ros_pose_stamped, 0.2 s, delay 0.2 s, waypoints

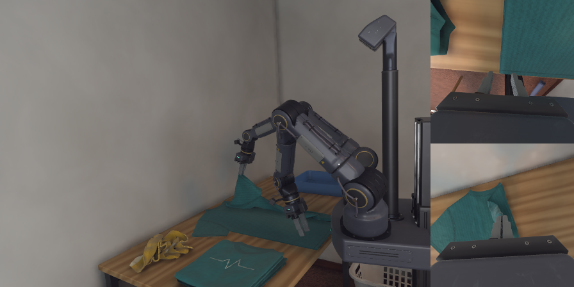R 668 -377 963, 34 -16 -93, -42 -91 0, 2. L 284 28 831, -33 8 -94, -24 -97 0, 40. Base. Camera 88 1336 1404, 38 -91 -15, -92 -38 -8
right_pose: {position: {x: 0.6684, y: -0.3768, z: 0.9632}, orientation: {x: 0.958, y: -0.212, z: 0.188, w: 0.040}}
right_gripper: {position: 0.0017}
left_pose: {position: {x: 0.2837, y: 0.0278, z: 0.8307}, orientation: {x: -0.977, y: 0.122, z: 0.173, w: 0.021}}
left_gripper: {position: 0.0400}
base: {forward: 0.0000, left: 0.0000, turn_left: 0.000}

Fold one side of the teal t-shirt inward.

right_pose: {position: {x: 0.6603, y: -0.4091, z: 0.9860}, orientation: {x: 0.959, y: -0.210, z: 0.188, w: 0.040}}
right_gripper: {position: 0.0000}
left_pose: {position: {x: 0.2836, y: 0.0275, z: 0.8308}, orientation: {x: -0.977, y: 0.122, z: 0.173, w: 0.021}}
base: {forward: 0.0001, left: 0.0003, turn_left: 0.000}
